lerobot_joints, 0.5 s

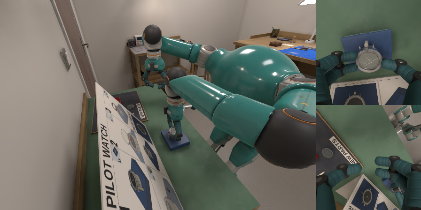R joints 118 70 -58 116 111 -104 -68, 425 -154 141, 0 1 -100, -83 56 1, 22, tips 0 -20 130, 12 19 131, -12 19 131. L joints 122 56 -77 115 -78 88 163, 431 66 46, 0 0 -100, 21 98 0, 39, tips 0 31 129, 12 -26 130, -12 -26 130. Torso joints 373. Base. Camera 622 446 479, -26 -78 -57, -93 35 -5
{"right_j1.pos": 118.2, "right_j2.pos": 69.6, "right_j3.pos": -57.9, "right_j4.pos": 115.9, "right_j5.pos": 111.0, "right_j6.pos": -103.6, "right_j7.pos": -68.0, "right_grip.pos": 18, "right_thumb_x.pos": 0.0, "right_thumb_y.pos": -20.2, "right_thumb_z.pos": 129.6, "right_index_x.pos": 11.5, "right_index_y.pos": 18.7, "right_index_z.pos": 130.6, "right_middle_x.pos": -11.5, "right_middle_y.pos": 19.2, "right_middle_z.pos": 130.9, "left_j1.pos": 122.0, "left_j2.pos": 56.0, "left_j3.pos": -77.0, "left_j4.pos": 114.7, "left_j5.pos": -77.8, "left_j6.pos": 87.6, "left_j7.pos": 163.3, "left_grip.pos": 31, "left_thumb_x.pos": 0.0, "left_thumb_y.pos": 30.5, "left_thumb_z.pos": 129.3, "left_index_x.pos": 11.5, "left_index_y.pos": -25.9, "left_index_z.pos": 130.1, "left_middle_x.pos": -11.5, "left_middle_y.pos": -25.6, "left_middle_z.pos": 130.4, "t1.pos": 373.1, "forward.pos": 0.0, "left.pos": 0.0, "turn_left.pos": 0.0}

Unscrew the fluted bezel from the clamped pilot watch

{"right_j1.pos": 118.2, "right_j2.pos": 69.6, "right_j3.pos": -57.9, "right_j4.pos": 115.9, "right_j5.pos": 111.0, "right_j6.pos": -103.6, "right_j7.pos": -68.0, "right_grip.pos": 18, "right_thumb_x.pos": 0.0, "right_thumb_y.pos": -20.3, "right_thumb_z.pos": 129.5, "right_index_x.pos": 11.5, "right_index_y.pos": 18.8, "right_index_z.pos": 130.5, "right_middle_x.pos": -11.5, "right_middle_y.pos": 19.3, "right_middle_z.pos": 130.8, "left_j1.pos": 122.0, "left_j2.pos": 56.2, "left_j3.pos": -76.2, "left_j4.pos": 114.6, "left_j5.pos": -77.3, "left_j6.pos": 88.5, "left_j7.pos": 157.8, "left_grip.pos": 38, "left_thumb_x.pos": 0.0, "left_thumb_y.pos": 35.5, "left_thumb_z.pos": 130.4, "left_index_x.pos": 11.5, "left_index_y.pos": -31.1, "left_index_z.pos": 129.8, "left_middle_x.pos": -11.5, "left_middle_y.pos": -30.2, "left_middle_z.pos": 130.3, "t1.pos": 373.1, "forward.pos": -0.1, "left.pos": 0.0, "turn_left.pos": 0.0}
